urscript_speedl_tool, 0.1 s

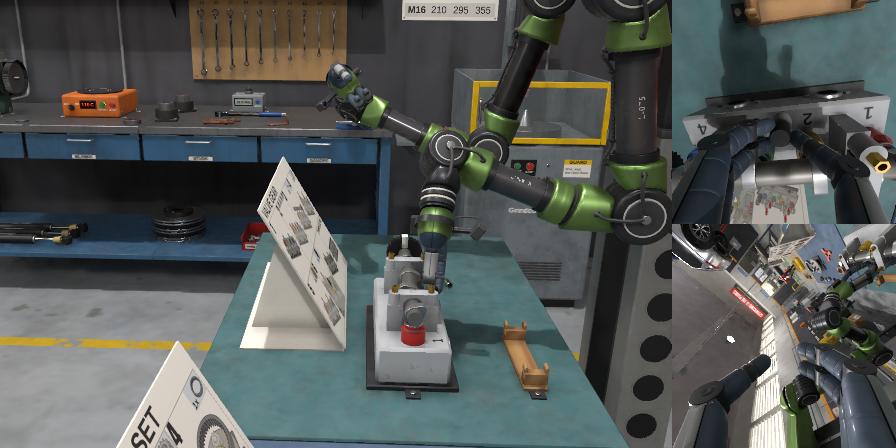R 40 152 1372, 17 -3 -99, 62 78 8, 28, tips 0 -23 145, 12 22 146, -12 22 147. L 172 466 1044, -1 100 2, -25 2 -97, 14, tips 0 14 145, 12 -18 147, -12 -16 146. Base. Camera 585, 0 32 95, 100 -1 0

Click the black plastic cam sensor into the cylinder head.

speedl(in_tool([0.000, 0.000, 0.000, 0.00, 0.00, 0.00]), a=5) # right
rq_move(199) # right
set_thumb([0.000, 0.000, 0.000]) # right
set_index([0.000, 0.000, 0.000]) # right
set_middle([0.000, 0.000, 0.000]) # right
speedl(in_tool([0.005, 0.004, -0.085, 0.00, 0.00, 0.00]), a=5) # left
rq_move(218) # left
set_thumb([0.000, 0.018, 0.004]) # left
set_index([0.000, -0.017, 0.004]) # left
set_middle([0.000, -0.017, 0.003]) # left
set_base([0.000, 0.000, 0.00])
